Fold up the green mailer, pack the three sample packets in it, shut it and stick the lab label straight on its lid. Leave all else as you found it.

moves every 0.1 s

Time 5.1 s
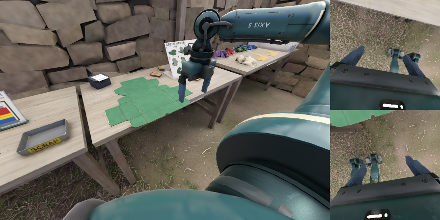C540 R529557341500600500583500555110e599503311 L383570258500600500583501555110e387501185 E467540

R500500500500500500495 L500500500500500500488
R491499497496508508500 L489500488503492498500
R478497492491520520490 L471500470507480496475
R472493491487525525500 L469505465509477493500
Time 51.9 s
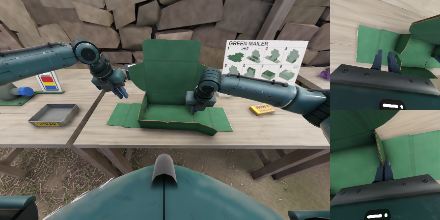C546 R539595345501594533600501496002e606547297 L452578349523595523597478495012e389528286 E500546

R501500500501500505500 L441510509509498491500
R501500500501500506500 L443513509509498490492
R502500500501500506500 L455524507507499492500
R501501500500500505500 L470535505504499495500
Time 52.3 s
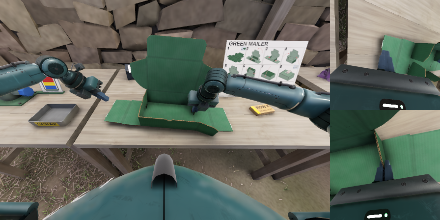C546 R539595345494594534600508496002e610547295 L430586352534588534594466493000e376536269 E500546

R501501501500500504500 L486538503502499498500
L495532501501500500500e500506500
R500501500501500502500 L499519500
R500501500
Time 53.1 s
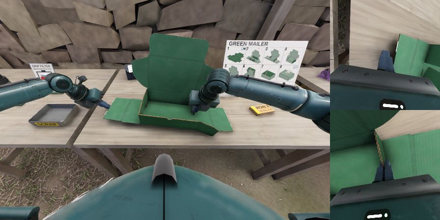C546 R539595345492594534599510496002e611548293 L429598353534587535594466493000e375539267 E500546

L523506502
R499500500500501499500 L520495502
R498500500500501497500 L512481501500500500514
R496500500500499496500 L512469500500500502500
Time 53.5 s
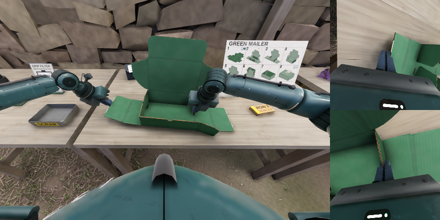C546 R540596345497594533600506494002e610548295 L435594353533587535594467494007e377539271 E500546

R496499500501498496500 L516464499500500505526
R496499500501499497500 L521462499501500510500e510480516
R496499500500499497500 L525461498501501515521
L534457498501501517500
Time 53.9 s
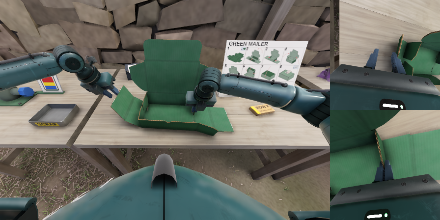C546 R539595345502595532600500494002e606547298 L445577352518591536598483493041e381531278 E500546

L542455497501500516519
L544466496502500513500
L541481497501500509520e535478528
L540494497500500504500
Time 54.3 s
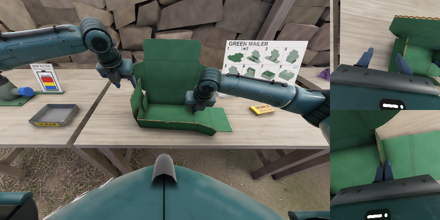C546 R538595345501594533600500495002e606547298 L463565351503593537600500493069e396521292 E500546

L539503497500500501514
L534516497
L530526497
R499500500 L523534497
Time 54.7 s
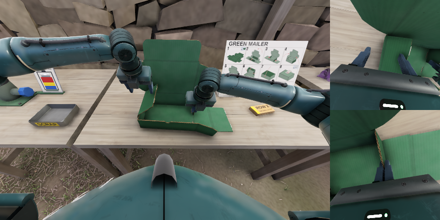C546 R538595345501595532600500495002e606547298 L477573350502593537600500493078e406521299 E500546

L515538498e511514509
L506536499e505513505
L501531499500501500495e502513503
L498526499
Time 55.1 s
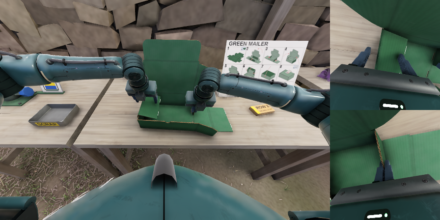C546 R538595345502595532600500495002e606547298 L480586350503592538600499493073e409527302 E500546

L495523500499500501481
L492525500
L488527500498499503479
L487533500498499505500
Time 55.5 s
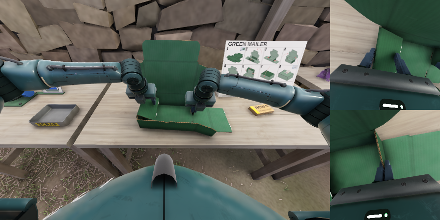C546 R538596345501595532600500496002e606547298 L480588351508591540600495492054e407529302 E500546

L487539500497499508485
L487541500496499509500
L486542500496499510484
R499502503499500500500 L499502503499500500500
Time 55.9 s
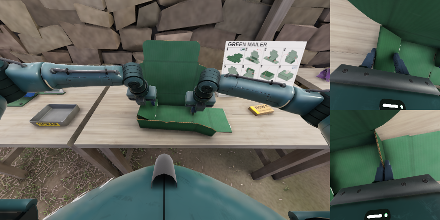C546 R538596345501595532600500495002e605547299 L480589351506591542600497492049e407530303 E500546

hold
hold
hold
hold
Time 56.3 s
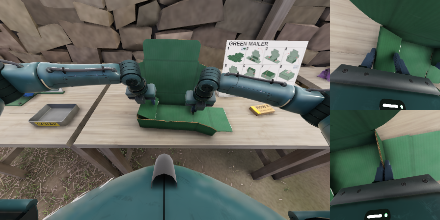C546 R538595345501595532600500495002e606547298 L480588351509591541600494492051e406531301 E500546

L499503500500500503510
hold
L499503500500500503460
L499498501500500502460
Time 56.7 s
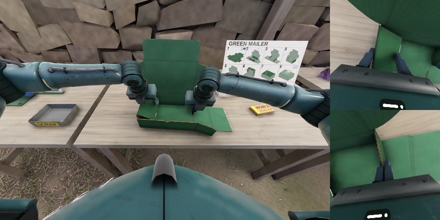C546 R538595345501595532600500495002e606547298 L481588351507591541600495492055e407530302 E500546

L498493501
L500489501
L500488500500501502490
L501486500500501502490
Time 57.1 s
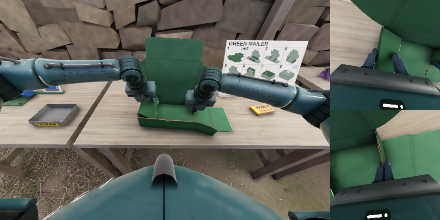C546 R538595345500595532600502494002e607547297 L480585351507591540600495493043e407529301 E500546

L501486501501501501497e503488500
L502486501e503489500
L501486501500500501517
L501487501500500500500
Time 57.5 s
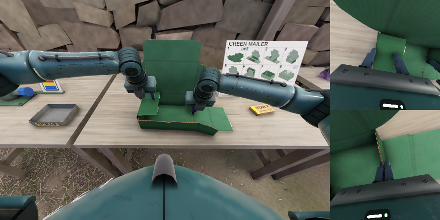C546 R538595345501595532600500495002e606547298 L481579351507591540600496492055e408525301 E500546

L500488500500500500520
L498489500500500501500
L497491500499500503512
L494496498497499506500
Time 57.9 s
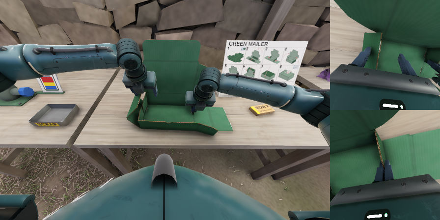C546 R538595345501595532600500495002e606547298 L480575350504592539600499492078e408523301 E500546

L495504498497499506500
L500516499
L503526499
L501529500
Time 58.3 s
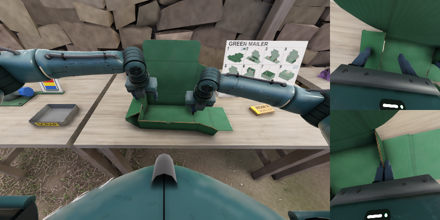C546 R538595345501595532600500495002e606547298 L480582350500593537600503493078e410525303 E500546

L498527500500500500494
L497525500
L498531500498501498485e495511499
L500532499
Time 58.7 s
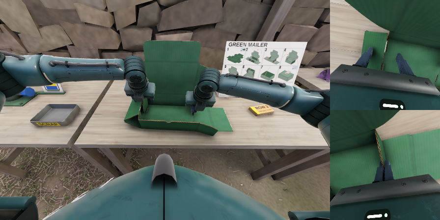C546 R539596346502595532600500494002e606547299 L476586352494591541599509495063e410527304 E500546

L505536498496502494477
L507539498496502495500
L506534499497502496488
L501515501500500499500
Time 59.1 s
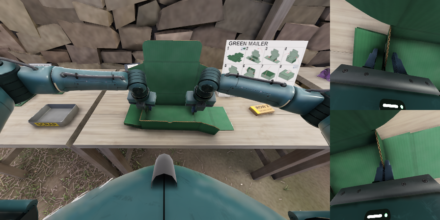C546 R538596345501595531600500495002e606547298 L476598350496593537599507493040e410532303 E500546

L498508500501500501496
L496504500500500502500
L494501500500500502487
L493500501
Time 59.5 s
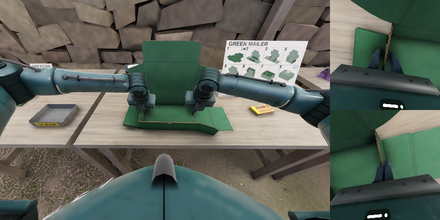C546 R538596345501595531600500495002e606547298 L475599350493592538599511493024e411532304 E500546

L495500501500500500483
hold
L499500500
hold
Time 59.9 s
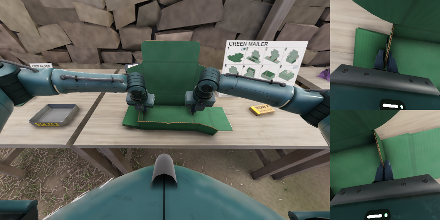C546 R538596345501595531600500496002e606547298 L474599350493592538599510493011e410532303 E500546

L499500500500500500489
hold
hold
hold
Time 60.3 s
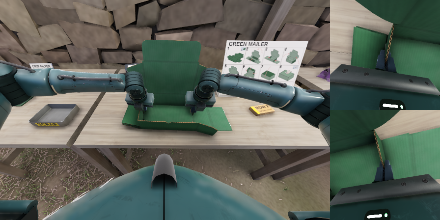C546 R538596345500595532600501496002e606547298 L474598350497592538600506493004e408533303 E500546

L497503500
hold
hold
L497509500500500505507
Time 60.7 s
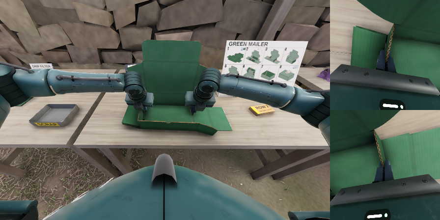C546 R538596345500595532600501496002e606547298 L474598350498592538600505493003e408533302 E500546

L496514500500500504500
L497517500500500503507
R501500500 L496521499499500503507
L497521499498500504507
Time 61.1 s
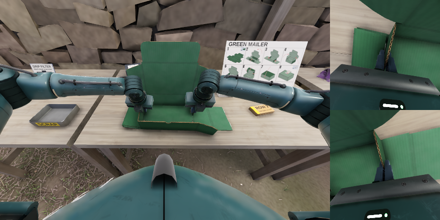C546 R538596345501594533600500496002e606547298 L474602351498592538600505493006e407535302 E500546

L498520499
L498518499500500503507
L498518499
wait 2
L498521499
L498523499
L498524499
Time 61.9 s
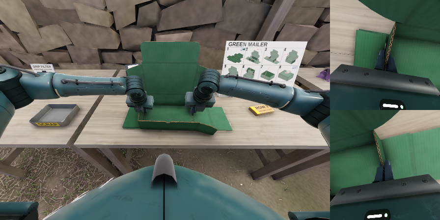C546 R538596346501595533600500496002e606548298 L474602351496592538599507492007e408535303 E500546

R500500501499501500500
hold
hold
L500502502500500500500
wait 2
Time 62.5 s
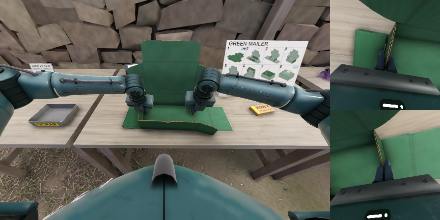C546 R538596345501595532600500496002e606547298 L474601351498593537599506492006e408535302 E500546

hold
L500500500500500500500
hold
hold
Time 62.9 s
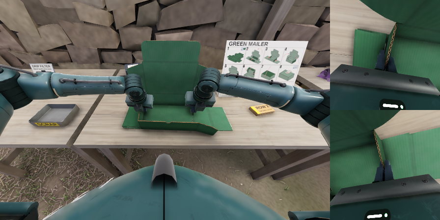C546 R538596345501595531600500496002e606547298 L474601351499593537600505492005e408535302 E500546

hold
hold
R501500501 L500501500500500501511
R501499501 L500500500501499502500
L498496499501499505500
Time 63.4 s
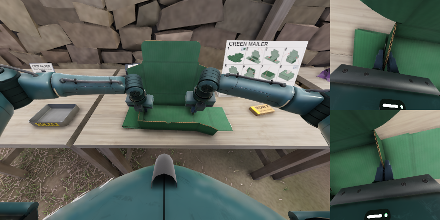C546 R538596345501595531600500496002e606547298 L474601351497593537599506492016e408535302 E500546

L498492498501499506500
L500493498
L500498499500500501484
hold
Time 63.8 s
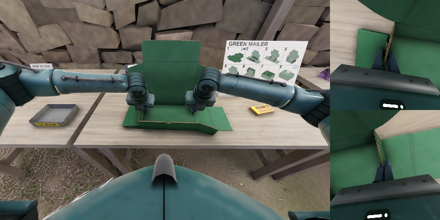C546 R538596345501595531600500496002e606547298 L474599350492592538599511493014e410533303 E500546

hold
hold
L497502500
hold
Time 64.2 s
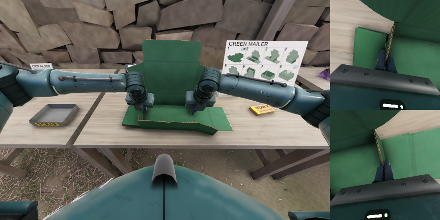C546 R538596345500595531600501496002e606547297 L474598350496593538599508492005e408534303 E500546

hold
L497508501500499503507
L497514500500499502500
L497516500500499502507
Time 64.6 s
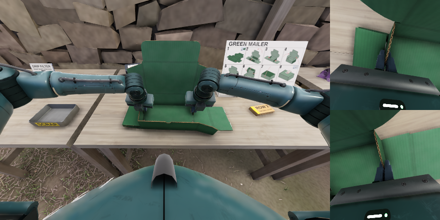C546 R538596345501595532600500496002e606547298 L474600351497592538600506493006e408535302 E500546

L496520500499500502507
L496520500499500503507
R500500501 L497519499
L497518499
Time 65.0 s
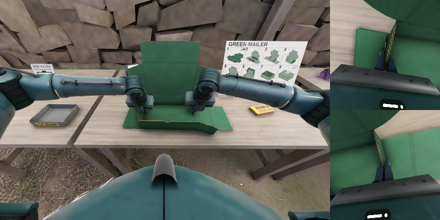C546 R538596346501595533600500496002e606547298 L474602351497593538600506492007e408536303 E500546

hold
hold
L497521499
L497524499
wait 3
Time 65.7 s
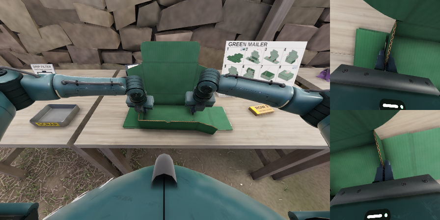C546 R538596346501595533600500496002e606547299 L474602351497593538599507492006e408536303 E500546

L500502502500500500500
hold
hold
hold
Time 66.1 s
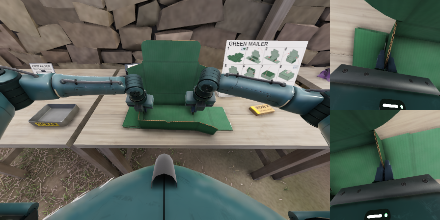C546 R538596345501595531600500496002e606547298 L474601351498593537600505492006e408536302 E500546

L500500500500500500500
hold
L500501500500500500507
hold
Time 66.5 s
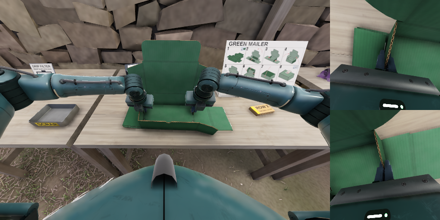C546 R538596345501595531600500495002e606547298 L474601351499593537600504492005e407536302 E500546

hold
L500500500
hold
hold
